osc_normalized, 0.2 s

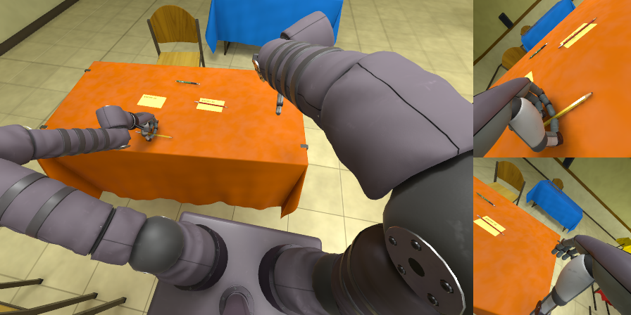R 532 -27 277, 0 0 -100, 100 0 0, 114, tips 15 -24 137, 21 109 141, 4 109 141, -13 110 136, -28 111 118. L 497 482 -5, 0 0 -100, -100 0 0, 0, tips 16 -28 121, 18 -48 122, 7 -35 79, -9 -32 70, -22 -32 62. Camera 38 15 696, 51 10 -86, 19 -98 0

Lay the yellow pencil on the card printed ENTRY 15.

[0.000, 0.000, 0.000, 0.000, 0.000, 0.000, -1.00, 0.000, 0.000, 0.000, 0.000, 0.000, 0.000, 0.000, 0.000, 0.000, 0.000, 0.000, 0.000, 0.000, 0.000, 0.000, 0.000, 0.000, 0.000, 0.000, 0.000, 0.000, 1.00, 0.003, -0.015, -0.004, 0.003, 0.016, -0.008, 0.000, 0.000, -0.009, 0.000, 0.000, -0.009, 0.000, -0.003, -0.009]
